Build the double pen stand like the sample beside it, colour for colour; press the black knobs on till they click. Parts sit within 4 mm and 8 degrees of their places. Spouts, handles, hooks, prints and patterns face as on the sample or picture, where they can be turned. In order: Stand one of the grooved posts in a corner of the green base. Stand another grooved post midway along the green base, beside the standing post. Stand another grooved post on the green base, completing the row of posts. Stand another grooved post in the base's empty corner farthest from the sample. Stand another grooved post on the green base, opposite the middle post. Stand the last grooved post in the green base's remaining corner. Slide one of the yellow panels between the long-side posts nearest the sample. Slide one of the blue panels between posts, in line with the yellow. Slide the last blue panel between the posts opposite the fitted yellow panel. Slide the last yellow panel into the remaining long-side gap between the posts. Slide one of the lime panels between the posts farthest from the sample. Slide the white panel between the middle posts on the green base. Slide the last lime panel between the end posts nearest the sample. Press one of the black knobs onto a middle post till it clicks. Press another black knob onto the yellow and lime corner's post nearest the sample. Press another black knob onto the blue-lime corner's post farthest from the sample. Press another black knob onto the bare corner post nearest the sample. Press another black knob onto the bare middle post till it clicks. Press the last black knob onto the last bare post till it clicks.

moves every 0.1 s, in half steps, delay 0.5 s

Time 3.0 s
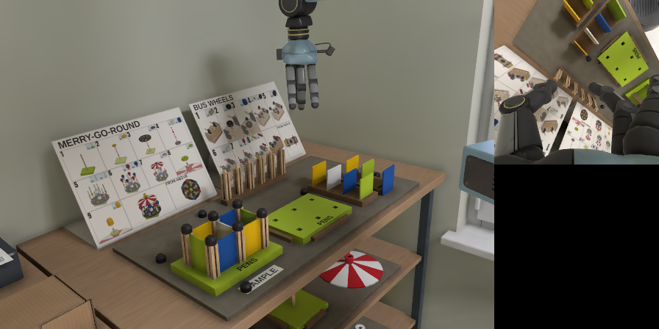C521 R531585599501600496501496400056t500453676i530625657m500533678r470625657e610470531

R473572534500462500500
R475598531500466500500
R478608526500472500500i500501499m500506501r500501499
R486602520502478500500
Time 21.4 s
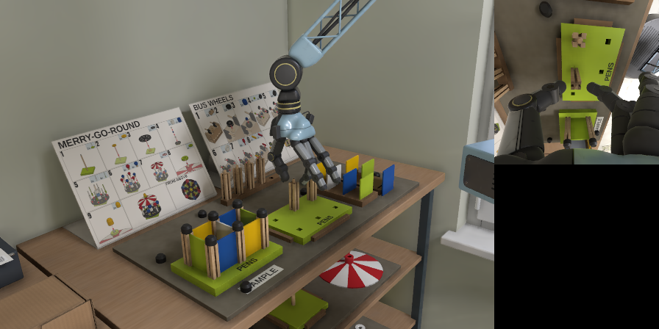C521 R521623547504600494572492431038t500468675i530615664m500529678r470615664e604479535

R407500548
R406500551502500501500
R407500548
R408500546504500501500
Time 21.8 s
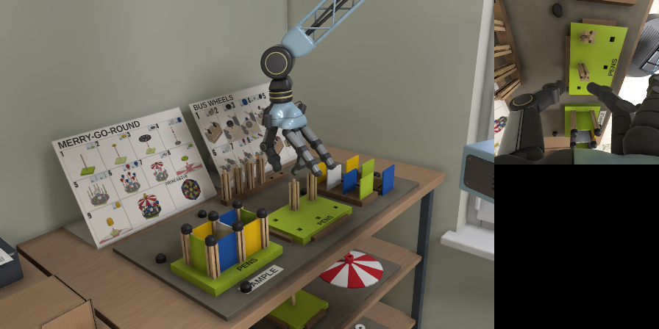C521 R514617550504600493573492432037t500469676i530624657m500529678r470624657e603478534

R414500544
R425500538505500503500
R438500532
R458500523
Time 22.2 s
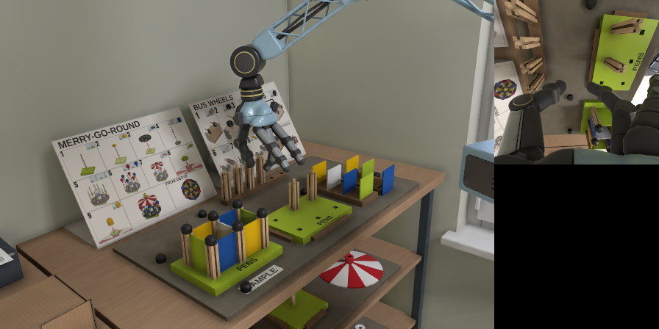C521 R496617560505600494573492432037t500469676i530624657m500529678r470624657e591490535

R473504515
R485510508
R495516503
R500514500
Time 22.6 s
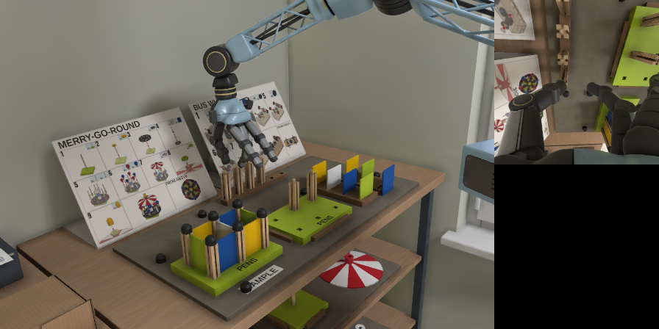C521 R479617569504600495573494432037t500469676i530624657m500529678r470624657e577504532

hold
hold
hold
hold
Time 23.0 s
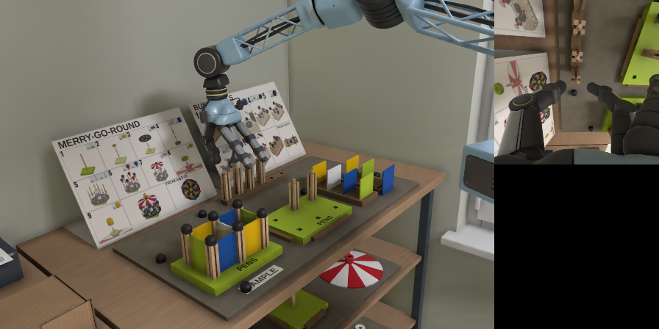C521 R474618572504600496573494432037t500469676i530624657m500529678r470624657e571511530

R502518500t500501500m500499500
R501536498t500504500m500496500
R501548498
R500546498t500504500m500496500
R500534500t500504500m500496500
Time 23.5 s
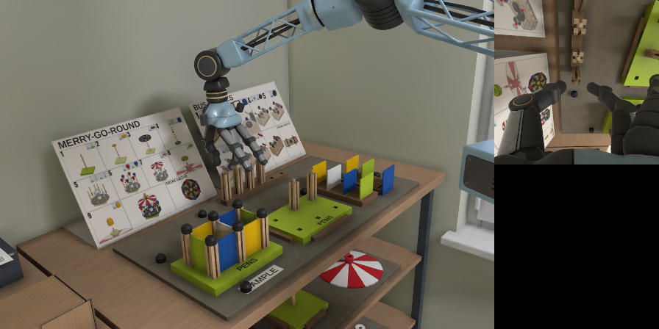C521 R474620572504600496573495431037t500469676i530624657m500529678r470624657e571512531

R500522500t500504500m500496500
Rt500504500m500496500
Rt500504500m500496500
R500500500t500504500m500496500
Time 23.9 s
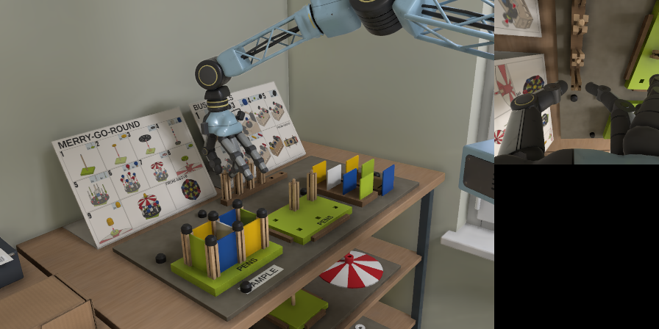C521 R474626571504600496573495431032t500471676i530624657m500527678r470624657e570515531

Rt500504500m500496500
Rt500504500m500496500
Rt500505498i500499501m500491497r500499501
Rt500518492i500495504m500472486r500495504
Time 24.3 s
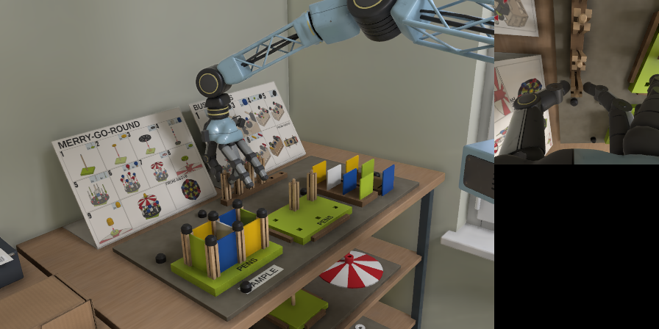C521 R474632571504600496573495431022t500476675i530624657m500522678r470624657e569518531

Rt500529485i500493506m500456473r500493506
R500496500t500531483i500492506m500453470r500492506
R502484500t500532483i500492506m500453470r500492506
R502468500i500492506r500492506
R502458500t500531484i500492505r500492505
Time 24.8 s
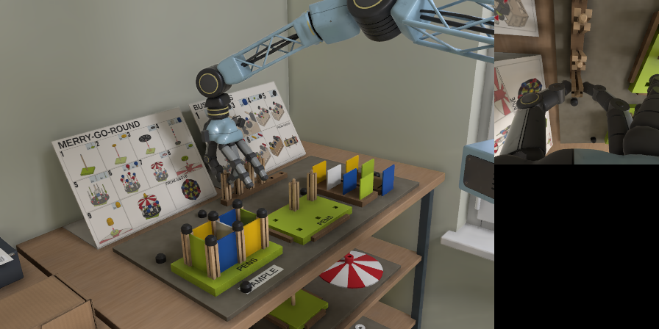C521 R474632571504600496573495431015t500480675i530624657m500518678r470624657e569518531

R503458497i500492505r500492505
R513472484i500492505r500492505e520470505
R527486468i500492505r500492505
R548496447i500492504r500492504
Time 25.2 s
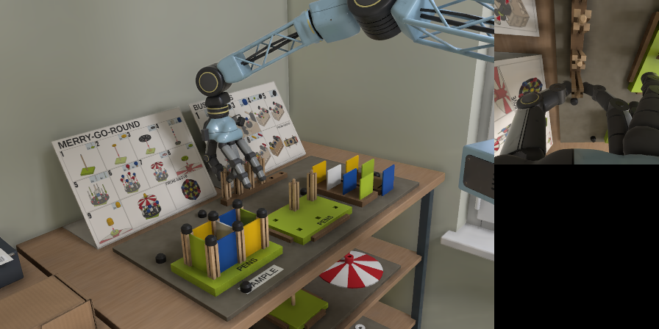C521 R474630571503600496573495431012t500482674i530614665m500517677r470614665e570517531

R564498428500502500500i500492504r500492504
R574500417
R575498413
R575498413
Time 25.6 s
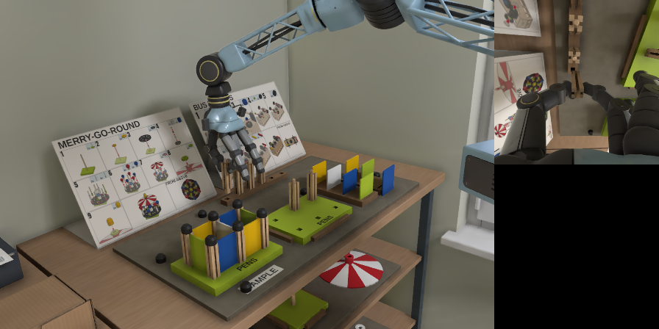C521 R476623569503600496573495431012t500482674i530605671m500517677r470605671e572511531

R572498416
R564500428498502499500
R555500439
R540500455
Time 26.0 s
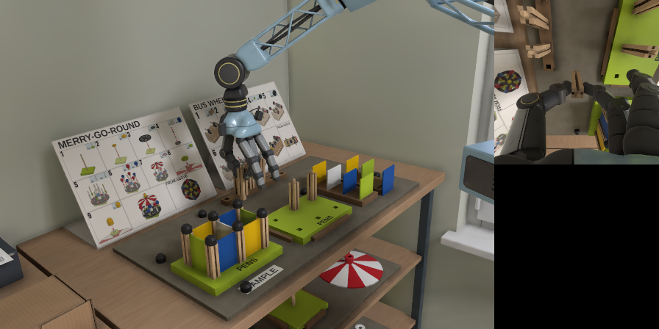C521 R488623554503600497572496431012t500482674i530596676m500517677r470596676e581496532

R527500468
R513500484
R507502494
R502504500
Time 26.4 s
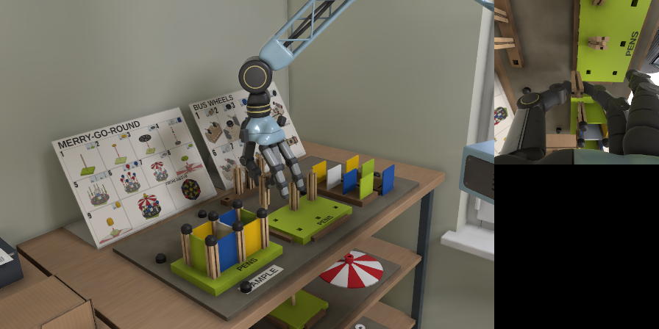C521 R501623540503600497572496430012t500482674i530595676m500517677r470595676e589482529

R500506500
R500506500
R500504500
hold
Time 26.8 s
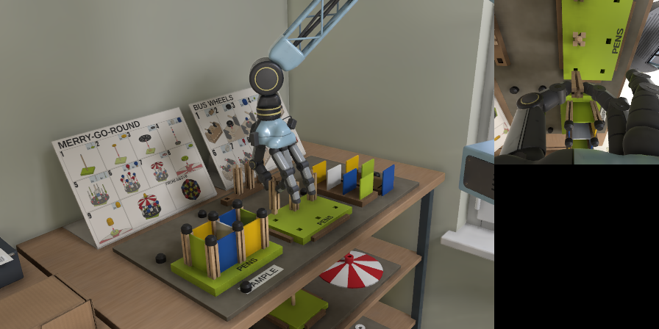C521 R507623532503600497571495430012t500482674i530595676m500517677r470595676e591477527

hold
hold
hold
hold
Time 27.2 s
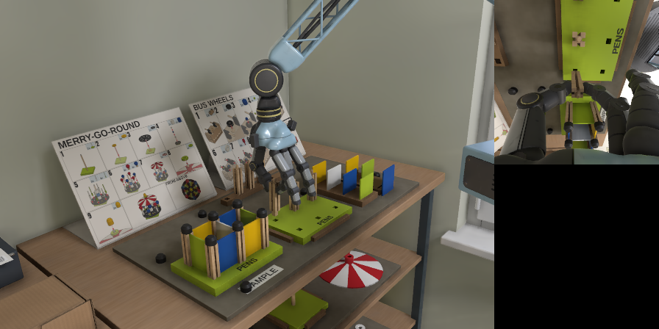C521 R507624532504600497571495430012t500482674i530595676m500517677r470595676e591477527

R500508502498498499500
R501514504
R500518502498498499500
R500512498
R499510496
R498510499
R500508498
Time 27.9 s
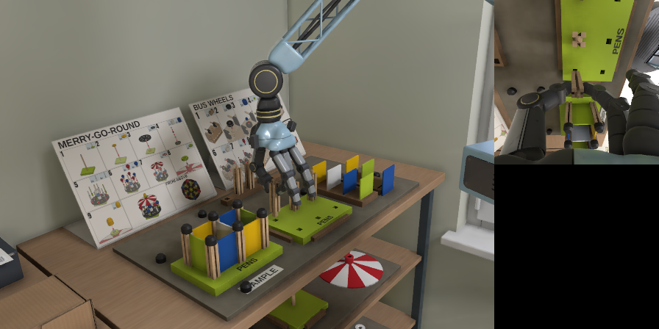C521 R507625532504600496572494431012t500482674i530595676m500517677r470595676e591478527

hold
hold
hold
R500510500
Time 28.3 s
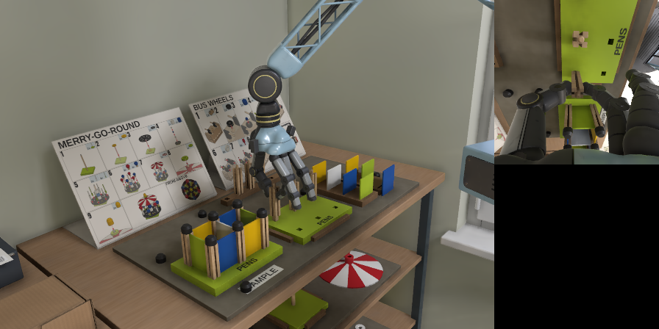C521 R507628532505600495572493431012t500482674i530595676m500517677r470595676e590481529

R500518502
R502524501
R502526501
R502522500
hold
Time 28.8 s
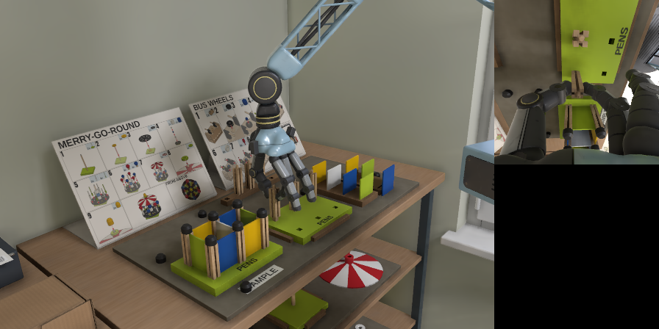C521 R507628532505600495572493431012t500482674i530595676m500517677r470595676e589481529

hold
R500508500t500523489i500499500m500463480r500499500
R500502500t500508497i500499500m500486495r500499500
Rt500499500i500501500m500499500r500501500
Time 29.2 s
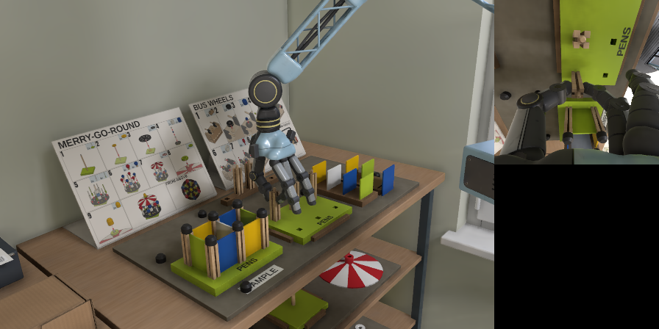C521 R507631532504600495572493431012t500482674i530595676m500517677r470595676e588483529

Ri500501500m500499500r500501500
Rm500500499
Rt500499500m500500499
Rt500498500m500502500
R502496500t500492500i500509495m500506500r500509495
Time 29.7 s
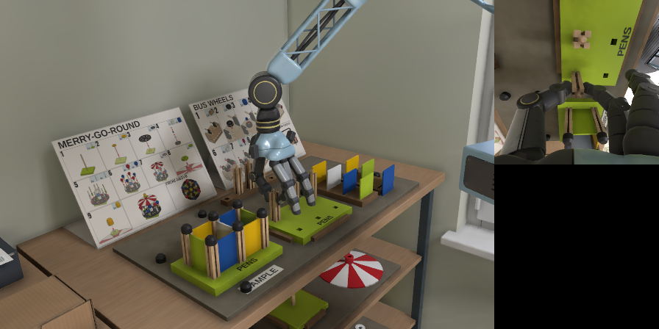C521 R507631532505600495572493431013t500482674i530594676m500518677r470594676e588483529

R502484500t500488501i500517491m500510501r500517491
R500468500t500491501i500520488m500507501r500520488
R500450500t500495501i500516489r500516489
R499442502i500512491r500512491
R495448514i500508493r500508493
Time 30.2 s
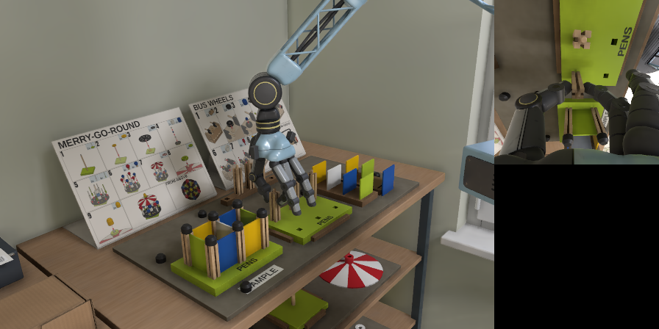C521 R507631532505600495572493431019t500479674i530596676m500521677r470596676e588483529

R485462531i500505496r500505496
R472482552
R460494572
R456502587
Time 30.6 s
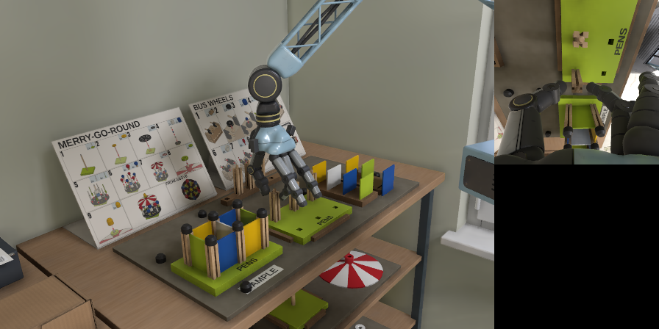C521 R507626532504600495572493431036t500469675i530616665m500529678r470616664e590480528

R453500592502500501500
R452500595
R451500593502502501500i500500499r500500499
R455502590502502501500e471566516
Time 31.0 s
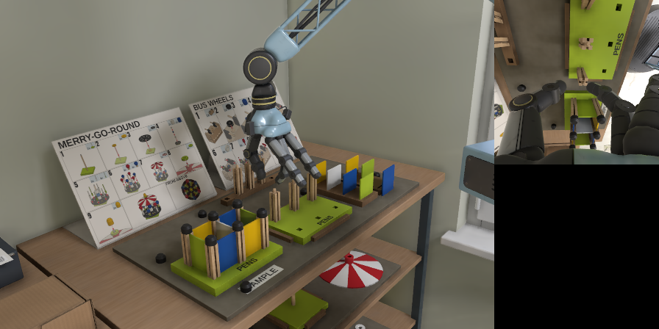C521 R504617538504600495572493431037t500469676i530624657m500529678r470624657e592478528

R457500583i500502498r500502498e469564510
R464500571i500503497r500503497e470556503
R471500555504500501500i500503497r500503497e473546501
R479500540i500505496r500505496e481532499
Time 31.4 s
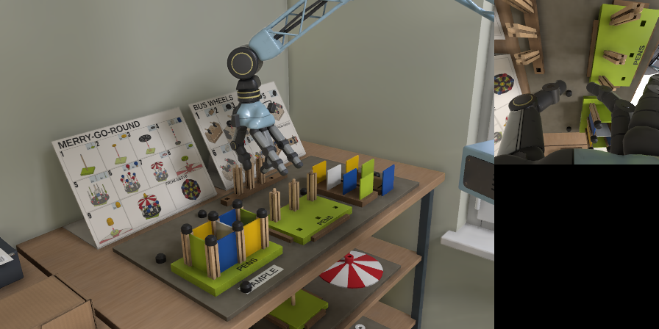C521 R495617557504600495572493431037t500469676i530624657m500529678r470624657e588490533

R487502524i500505496r500505496
R493510512
R497516505i500502498r500502498
R500514502
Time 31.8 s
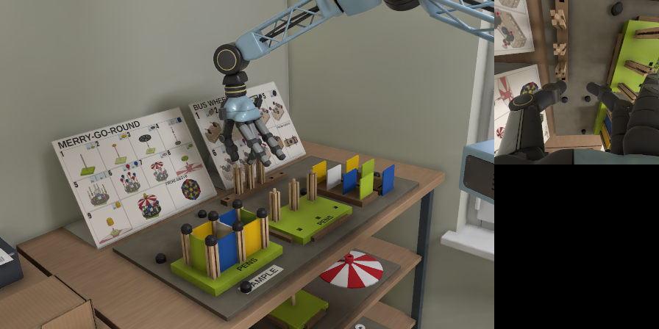C521 R486617574504600495572493431037t500469676i530621660m500529678r470621660e581504535

hold
hold
hold
R500500500
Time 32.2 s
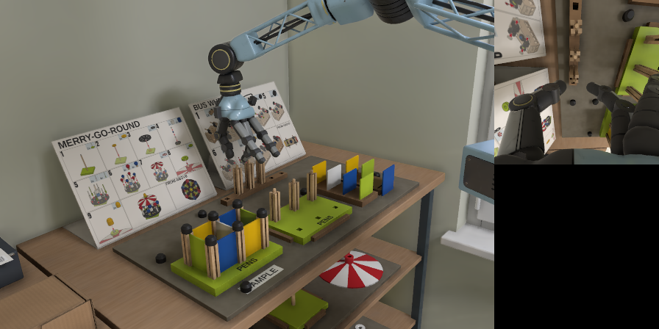C521 R483618580504600496572494431037t500469676i530624658m500529678r470624658e578509535

hold
hold
R500518500t500502500m500498500
R500538500t500504500m500495500
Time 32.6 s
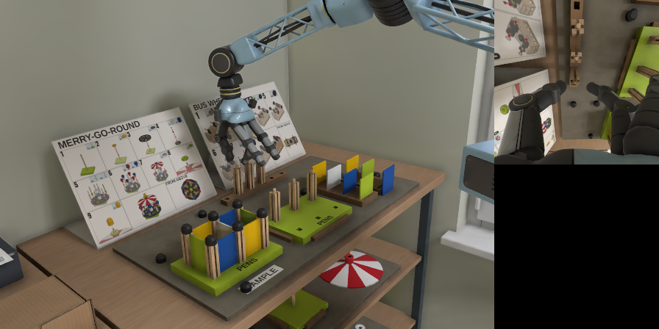C521 R483620580504600497572495430037t500469676i530625657m500529678r470625657e578510535

R500550500t500504500
R498546500t500504500m500495500
R500534500t500504500m500495500
R500520500t500504500m500495500
R500508500t500504500m500495500
Rt500504500m500495500
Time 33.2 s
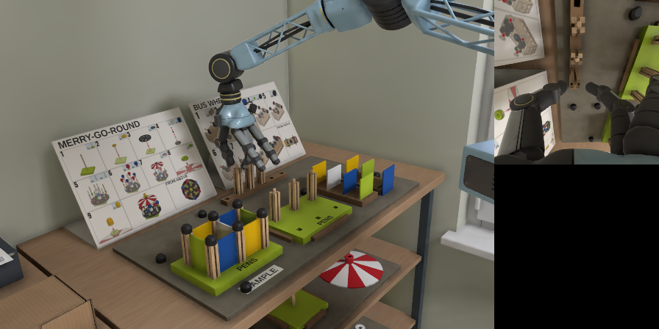C521 R483625580504600497572495431032t500471676i530625657m500526678r470625657e577513535

Rt500504500m500495500
Rt500499501m500499500
Rt500511496i500497503m500481492r500497503
Rt500524489i500493506m500463479r500493506
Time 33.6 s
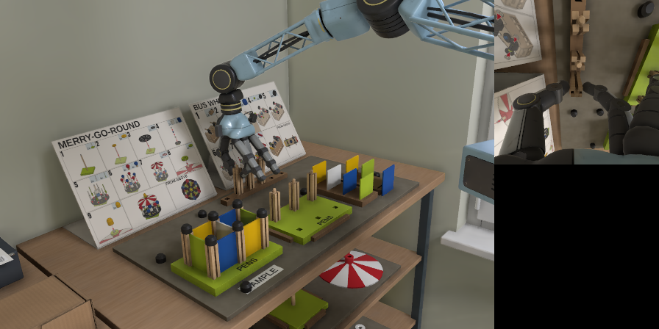C521 R483631580504600497572495430022t500475675i530625657m500520678r470625657e576517536

Rt500534482i500493506m500452468r500493506
Ri500492506m500454469r500492506
R500498500i500492506m500453469r500492506
R500482500i500492506r500492506
R503460497i500492505r500492505
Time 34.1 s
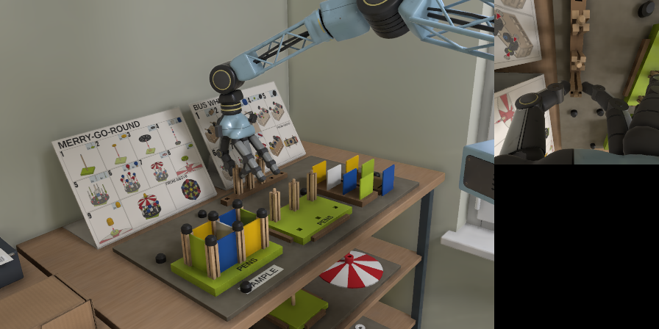C521 R483631580504600497572495430016t500478676i530624657m500516678r470624657e576517536

R513428493i500492505r500492505
R526406489i500493504r500493504
R547400480i500493504r500493504
R564408469
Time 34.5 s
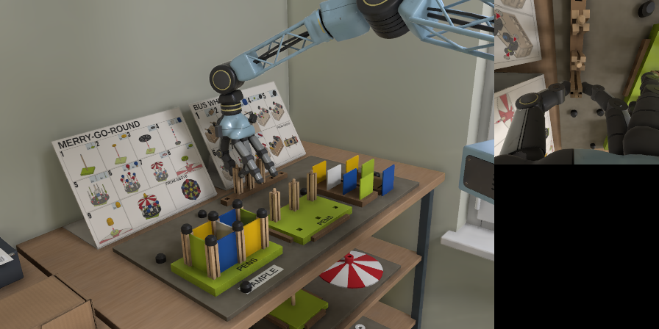C521 R483631580504600497572495430012t500480675i530616664m500515677r470616664e576517536

R579422461i500495502r500495502
R588436457
R597460453i500496501r500496502
R603480451i500496502r500496502e585428495
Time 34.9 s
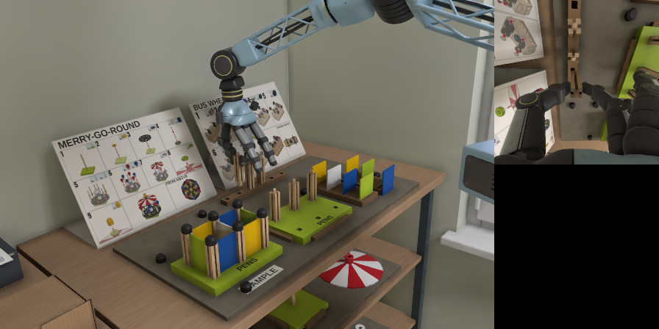C521 R484621579504600497572495430012t500480674i530606671m500515677r470606671e580507535

R605494449e582436492
R605500451e575440485
R604500447
R604502447
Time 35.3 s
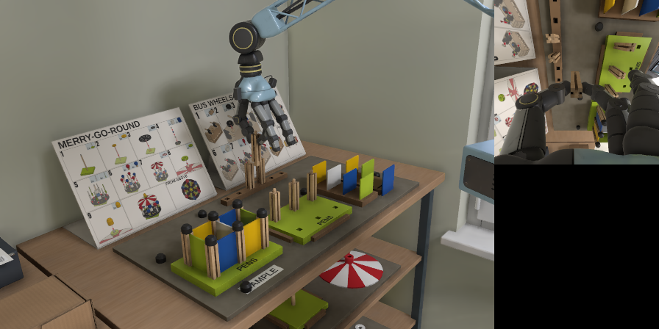C521 R500602572503600498572496430012t500480674i530598675m500515677r470598675e595484534

R601510452498502499500
R592526456
R576552464
R557576473
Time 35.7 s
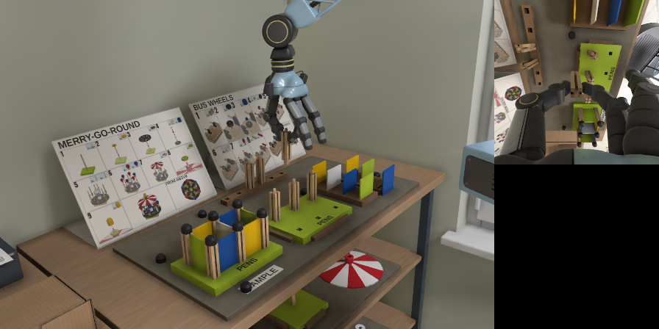C521 R518600563503600498572496430012t500480674i530595676m500515677r470595676e612469531

R535586483
R518580491
R507558494
R503534497
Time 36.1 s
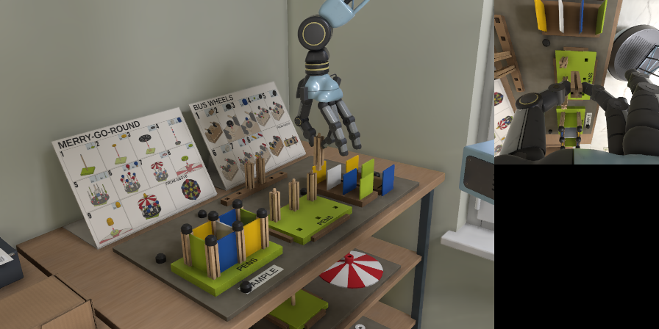C521 R541602551503600498571496430012t500480674i530594677m500515677r470595677e624459526

R500518500
R500510500
R500506502
hold
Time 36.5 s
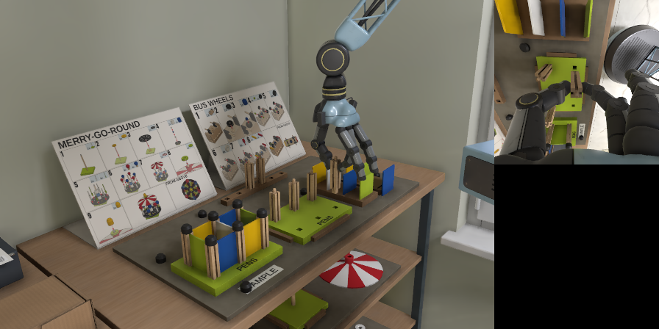C521 R550618547504600497571495430012t500480674i530594677m500515677r470595677e623463530

R500500500
hold
hold
hold
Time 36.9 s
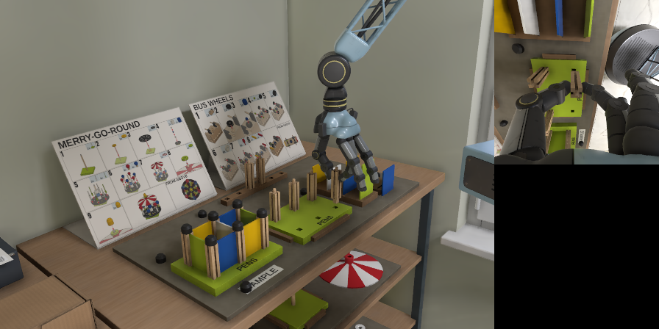C521 R550623547504600497571495430012t500480674i530594677m500515677r470595677e620466531

hold
R501508504498498500500
R500516506496496499500
R499516504
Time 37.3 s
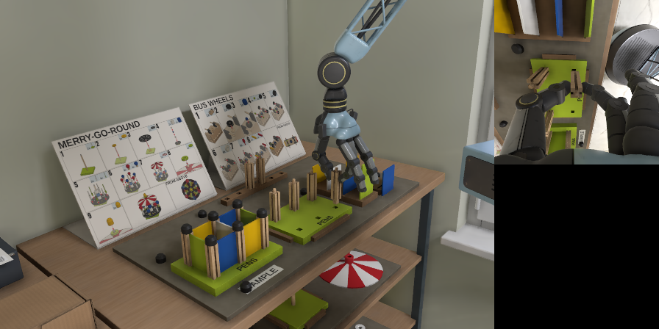C521 R550624547504600497571495430012t500480674i530594677m500515677r470595677e620467532

R498512499
R497510495
R497510497
R500508500
hold
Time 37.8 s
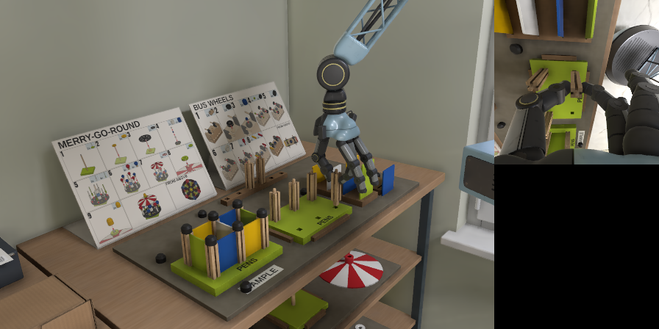C521 R550625547504600496572494431012t500480674i530594677m500515677r470595677e621469533

hold
hold
R502512500
R502520500
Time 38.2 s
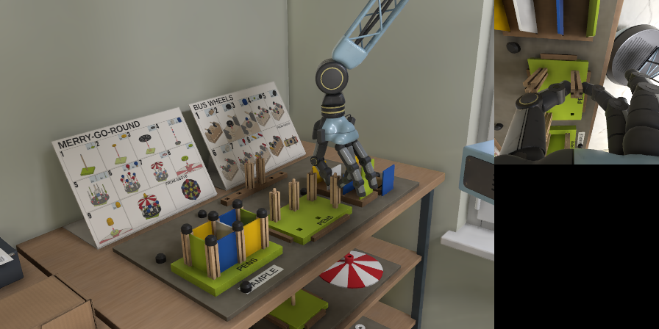C521 R549628547504600495572493431012t500480674i530594677m500515677r470595677e619470534

R502526500
R502528500
R500522500
hold
hold
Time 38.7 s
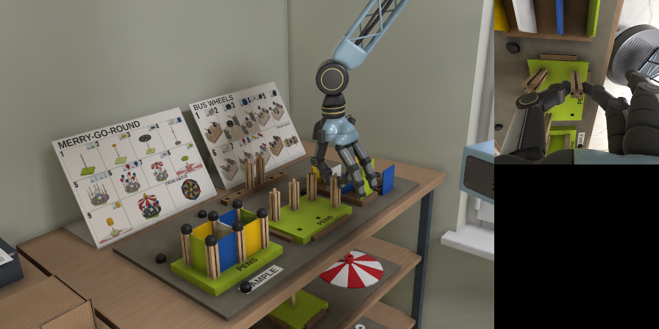C521 R549628547504600495572494431012t500480674i530594677m500515677r470595677e619471534

R501508498t500516494m500473488
R501504498t500499500m500499500
R500504500m500500501
R500504500m500500499
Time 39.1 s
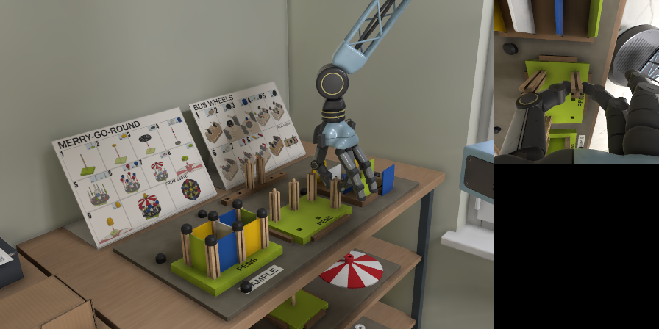C521 R550631547504600495572494431012t500481674i530594677m500516677r470595677e618472535

Rt500500499m500500499
hold
Rt500496500i500502499m500504500r500502499
R500494500t500489501i500516491m500511500r500516492
R500482500t500488502i500523487m500511501r500520488
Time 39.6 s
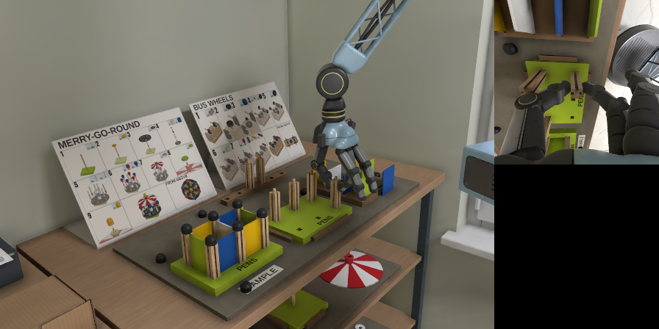C521 R550631547504600495572493431015t500479674i530594677m500517678r470595677e618472535

R500466500t500493501i500522486m500507500r500520487
R500448500t500498501i500514490m500502500r500515489
R497440505t500501500r500510492
R485446514i500505496r500505495
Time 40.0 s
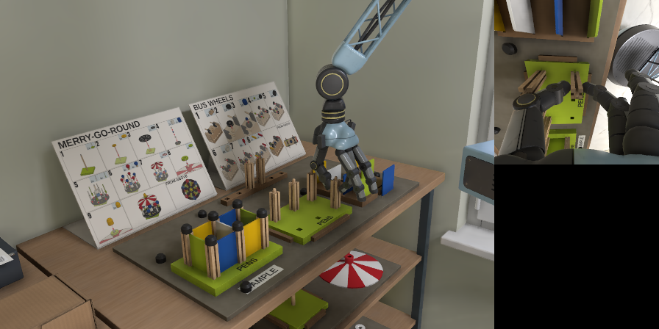C521 R550631547504600495572493431021t500476674i530596676m500520677r470596676e618473535

R470464530500498500500t500501500i500505496r500503497
R447484553r500505496
R433496569500496500500r500503497
R425502577i500502498r500504497
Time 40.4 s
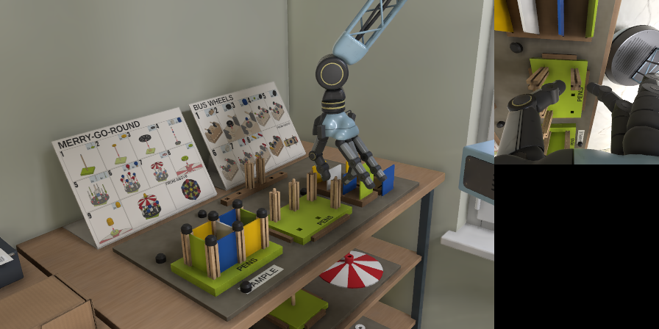C521 R549623547504600495572494431038t500468675i530619662m500529678r470621661e621469533

R423500579502496501500
R423500579
R421500580502496501500
R421502580i500503497
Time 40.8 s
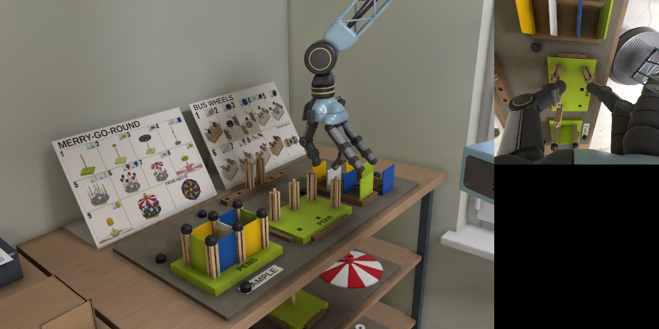C521 R542616555504600495573494432037t500468675i530623659m500529678r470623659e621468533

R423500579502496501500
R425500577
R427500572504498501500
R436500564504498501500
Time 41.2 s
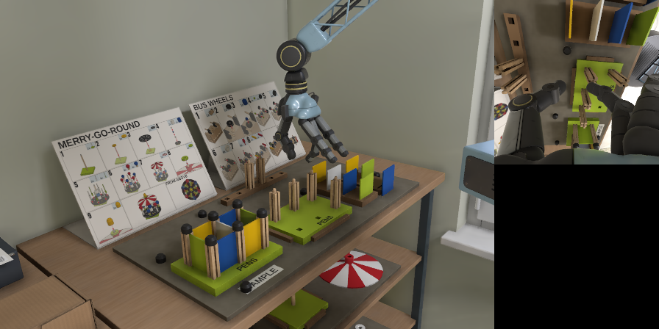C521 R526616571504600495575494434037t500469675i530623659m500529678r470624658e613480539

R449500550
R466502536502498501500
R479506522
R488514511
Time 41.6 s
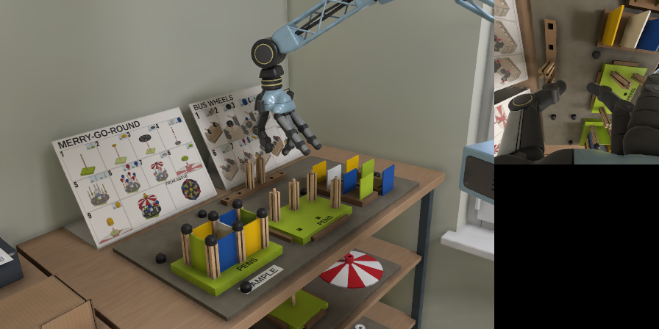C521 R512616586504600495576493436037t500469675i530622659m500529678r470624658e601495542

R497518505
R500514502
R500506500
hold
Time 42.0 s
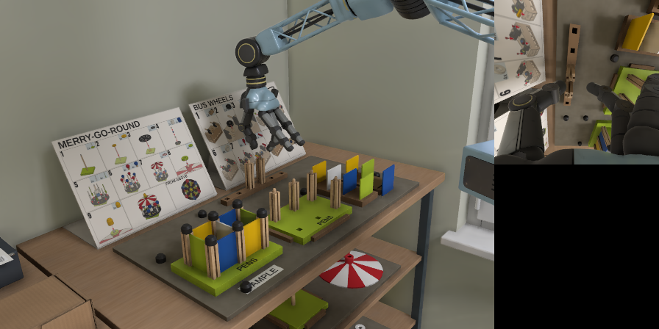C521 R501617597504600496577494437037t500469675i530622659m500529678r470624658e591508542

hold
hold
R500518500t500502500i500502498m500498500
R498536500t500504500m500496500
